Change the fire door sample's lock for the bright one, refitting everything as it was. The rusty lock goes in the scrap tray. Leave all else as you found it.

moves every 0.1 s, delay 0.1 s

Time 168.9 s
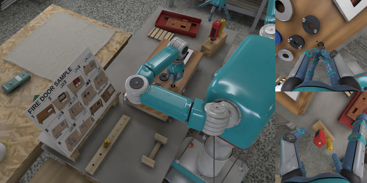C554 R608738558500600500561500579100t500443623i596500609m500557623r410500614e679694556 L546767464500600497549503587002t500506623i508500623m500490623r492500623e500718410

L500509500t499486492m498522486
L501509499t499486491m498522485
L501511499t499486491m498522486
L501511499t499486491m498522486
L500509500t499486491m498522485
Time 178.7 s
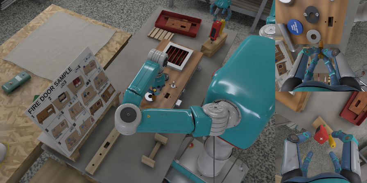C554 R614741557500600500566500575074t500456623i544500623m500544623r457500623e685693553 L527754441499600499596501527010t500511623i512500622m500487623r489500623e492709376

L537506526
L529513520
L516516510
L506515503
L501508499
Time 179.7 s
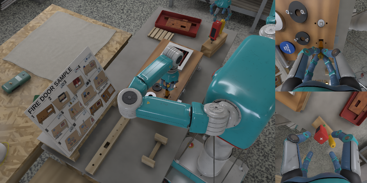C554 R614741557500600500566500575074t500456623i544500623m500544623r457500623e685693553 L537762448500600500596501527010t500511623i512500622m500487623r489500623e493714391

hold
L501501500
L501504499500499501500
hold
L501500499
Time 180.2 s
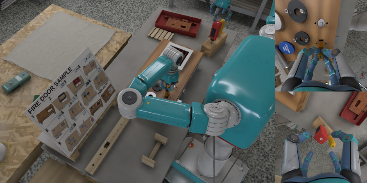C554 R614741557500600500566500575074t500456623i544500623m500544623r457500623e685693553 L537763448499600499596501528010t500511623i512500622m500487623r489500623e493715391

L501500500
L501502500
L501503500
L501504499
L501505499
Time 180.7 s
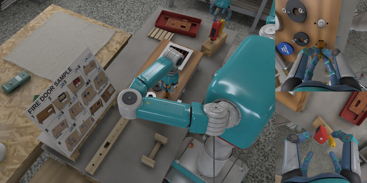C554 R614741557500600500566500575074t500456623i544500623m500544623r457500623e685693553 L537766448499600499596501528010t500511623i512500622m500487623r489500623e493717391

L501506500
L501508500
L500509499
L500509499
L501508499
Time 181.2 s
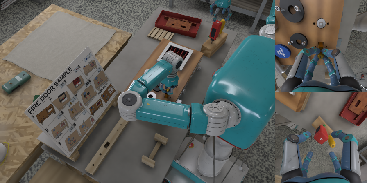C554 R614741557500600500566500575074t500456623i544500623m500544623r457500623e685693553 L537771448499600500596501528010t500511623i512500622m500487623r489500623e493720391

L501510500t500483490m501525485r523500484
L501511500
L501510499
L500508499
L500505499
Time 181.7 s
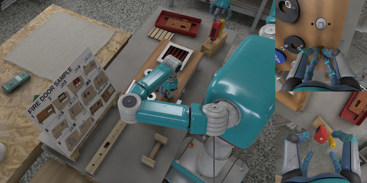C554 R614741557500600500566500575074t500456623i544500623m500544623r457500623e685693553 L537777448499600500596501527010t500511623i512500622m500488624r489500623e494724391

hold
hold
R501506499t500503500i497500500m500497500r502500500 L501499500t500487493i482500490m501519489r518500489
R501514499t500507499i490500499m500490499r510500499 Lt500495498i494500497m500507497r507500497
R501524499t500502500i497500500m500497500r502500500 Lt500501500i501500500m500499500r499500500
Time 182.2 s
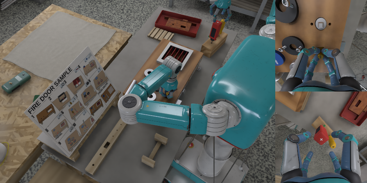C554 R614744557500600500566500575068t500459623i541500623m500541623r459500623e686694553 L537777448499600500596501528011t500511624i512500623m500487624r488500623e494724391

R500532499t500508498i489500498m500489498r512500498 Lt500502500i502500500m500498500r498500500
R500536498t500498500i503500500m500503500r497500500 Lt500503500i503500500m500497500r497500500
R500536498 L500498499t500504499i504500499m500496499r496500499
R500533499i506500501 L500492499t500513499i512500500m500488499r487500499
R500528499i503500501 L499483501t500520499i520500500m500482499r481500500
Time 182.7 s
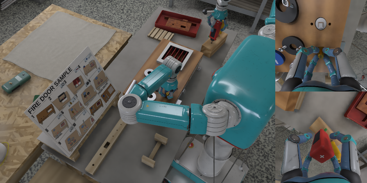C554 R613763557500600500566500576066t500460623i540500623m500540623r461500623e685698555 L537776448499600500596501528022t500517623i518500622m500482623r483500622e494723391

R501521499 L495475506t500522500i522500501m500479500r478500501
R501515499 L488472512i515500500
R501507499 L479482521500500499500t500507500i508500500m500491500r491500500
L473493528
R500499500 L477499524
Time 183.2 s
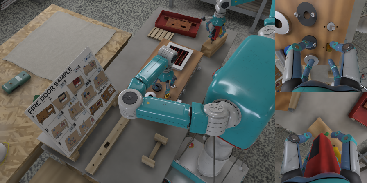C554 R614770556500600500566500576068t500459623i541500623m500541623r459500623e684701555 L529767457500600500596500528064t500539623i538500623m500462623r462500623e494718394

L485499516
L494498507
hold
L500499499501500500500
hold
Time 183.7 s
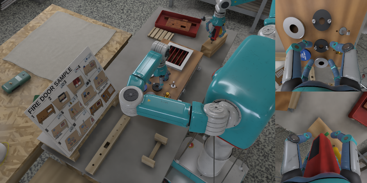C554 R613770557500600500566500576068t500459623i541500623m500541623r459500623e684701555 L525767461500600500596500527064t500539623i538500623m500461623r461500623e494718396

hold
hold
hold
L501506499
L502513499
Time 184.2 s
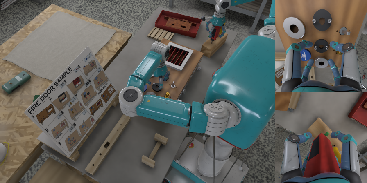C554 R613770557500600500566500576068t500459623i541500623m500541623r459500623e684701556 L525769461500600500596500527064t500539623i538500623m500461623r461500623e494718395

L502519499
L502520499
L501517499
L501511499
L501505499
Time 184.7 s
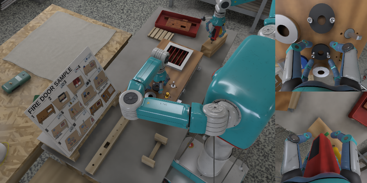C554 R613770557500600500566500576068t500459623i541500623m500541623r459500623e684701556 L525778461500600500596500527064t500539623i538500623m500461623r461500623e495724395

hold
hold
Lt500495500i495500500m500505500r505500500
hold
Lt500495500
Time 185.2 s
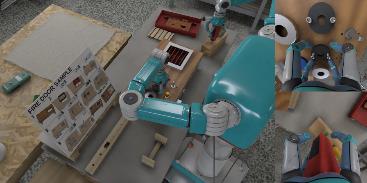C554 R613770557500600500566500576068t500459623i541500623m500541623r459500623e684701556 L525778461500600500596500527058t500535623i536500623m500464623r464500623e495724395

Lt500495500i495500500m500505500r499500500
Lt500495500i495500500m500505500
Lt500495500
Lt500495500i495500500m500505500
Lt500498500i495500500
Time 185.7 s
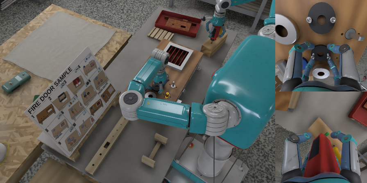C554 R613770557500600500566500576068t500459623i541500623m500541623r459500623e684701556 L525777461500600500596500527049t500529623i531500623m500467623r463500623e495724395

Lt500499500i499500500m500501500r500500501
Lt500493497i491500497m500510497r510500498
Lt500486494i482500493m500520493r520500494
Lt500482493i475500490m500526490r527500491
L501500500t500483493i477500490r520500493
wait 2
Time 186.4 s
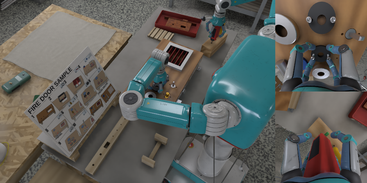C554 R613770557500600500566500576068t500459623i541500623m500541623r459500623e684701556 L525778461500600500596500527045t500527622i528500622m500468622r469500622e495724395

Li478500491
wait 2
L501496500
L501491501
L501486501
L501483500
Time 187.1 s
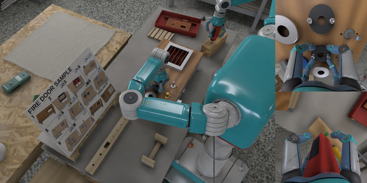C554 R613770557500600500566500576068t500459623i541500623m500541623r459500623e684701556 L525774461500600500596500527045t500527622i528500622m500468622r469500622e495722396

L503480497
L507479494
L514486486
L520494479
L523499476
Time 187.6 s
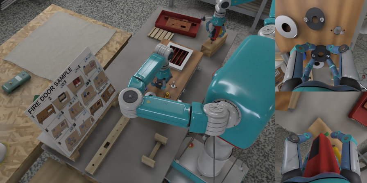C554 R613770557500600500566500576068t500459623i541500623m500541623r459500623e684701556 L531767456500600500596500527045t500527622i528500622m500468622r469500622e494718393

L522501477
L516506484
L509509491
L504506496
hold
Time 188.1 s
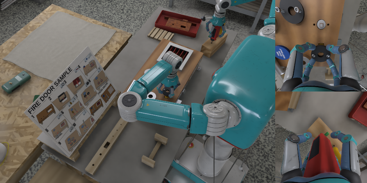C554 R613770557500600500566500576068t500459623i541500623m500541623r459500623e684701556 L537771448500600500596500527045t500527622i528500622m500468622r469500622e493721391

L501499500
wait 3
Li478499491m501525491
Li478499491m501525491r518499494
Li478499491m501525491r518499494
Lm501525490
L500499500m502525490
L500502500m502525490
L500505500501500500500m502525490
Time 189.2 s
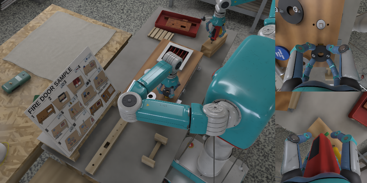C554 R613770557500600500566500576068t500459623i541500623m500541623r459500623e684701556 L537771449500600500596500527045t500527622i528500622m500468623r469500622e493721391

L500506500m502525490
L501505499500499500500m502525490r519499493
L501504499m502525490r519499493
L500504500500499500500i478499491m502525490r519499494
L500504500i478499491m502525490r519499494
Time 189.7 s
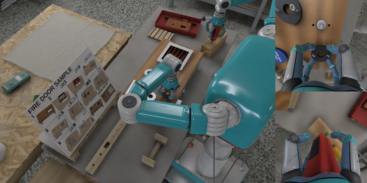C554 R613770557500600500566500576068t500459623i541500623m500541623r459500623e684701556 L537775449500600501596500529045t500527622i528500622m500468623r469500622e494723391

L501505499500501500500i478499491m502525490r519499494
L501505499i478499491m502525490r519499493
L500505499500502500500i478499491m502525490r519499493
Li478499491m502525490r519499493
Li478499491m502525490r519499493
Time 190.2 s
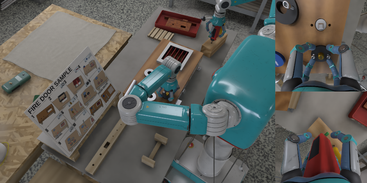C554 R613770557500600500566500576068t500459623i541500623m500541623r459500623e684701556 L537778449500600501596500526045t500527622i528500622m500469622r469500622e494725390

Li478499491m502524490r519499493
Li478499491m502524490r519499493
Li478499491m502524490r519499493
Li478499491m502524490r519499493
Li478499491m502524490r519499493
Li478499491m502524490r519499493
Li478499491m502524490r519499493
Li478499491m503524490r519499493
Rt500504500i496500500m500496500r504500500 Lt500488496i483499494m502519494r514499496
R501499500t500505500i495500500m500495500r505500500 Lt500496499i494500499m501507499r505500499
R502499501i495500500 Lt500501500i501500500m500499500r499500500
R503498502t500505500i495500500m500495500r505500500 Lt500502500i502500500m500498500r498500500
R503498502t500505500i495500500m500496500r505500500 L501500500t500503500i503500500m500497500r497500500
Ri495500500m500496500r505500500 Lt500504500i504500500m500496500r496500500
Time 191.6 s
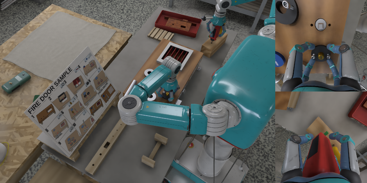C554 R614770557500600500565500576053t500467623i534500623m500534623r466500623e684700555 L537778449500600501596500526051t500531623i531500623m500466622r467500622e494725390

Rt500504500i495500500m500496500r505500500 L501498500t500508500i508500500m500492500r493500500
R500499500t500504500i495500500m500496500r505500500 L500492499i509500500m500490500r496500500
Rt500504500i495500500m500496500r505500500 L500484501t500505500m500494500
Rt500504500i495500500m500496500r505500500 L499475509i503500501m500500501r499500501
Rt500504500i495500500m500496500r505500500 L498471520t500501500
